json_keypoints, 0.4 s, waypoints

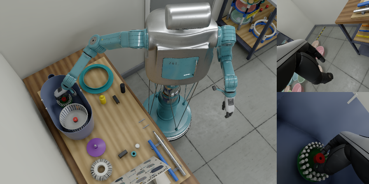R 127 -748 71, -1 5 -100, 20 -98 -6, 15, tips 14 26 124, 15 69 125, 6 43 73. L 319 280 188, 0 0 -100, -99 -13 0, 22, tips 15 -21 124, 15 -72 125, 6 -43 74. Base. Camera 979 -244 1775, -46 0 -89, 3 100 -2
{"right": {"points": [128.3, -754.7, 190.4, 123.3, -731.0, 71.6, 130.2, -765.4, 69.6], "thumb": [14.5, 26.1, 124.0], "index": [15.1, 68.9, 125.4], "middle": [6.1, 43.4, 73.1]}, "left": {"points": [319.7, 279.9, 308.0, 298.4, 277.0, 188.1, 340.0, 282.6, 187.9], "thumb": [14.8, -20.8, 124.2], "index": [15.1, -72.4, 125.0], "middle": [6.1, -43.2, 74.2]}, "base": [0.0, 0.0, 0.000]}

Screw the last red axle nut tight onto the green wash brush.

{"right": {"points": [128.9, -755.8, 191.0, 122.7, -740.1, 71.8, 130.0, -758.7, 70.6], "thumb": [15.7, 33.6, 122.9], "index": [16.1, 60.6, 123.9], "middle": [6.0, 43.6, 71.9]}, "left": {"points": [319.9, 279.6, 308.3, 298.6, 276.8, 188.4, 340.2, 282.4, 188.2], "thumb": [14.6, -20.5, 124.3], "index": [14.9, -72.6, 125.0], "middle": [6.1, -42.9, 74.1]}, "base": [-0.1, 0.0, 0.000]}
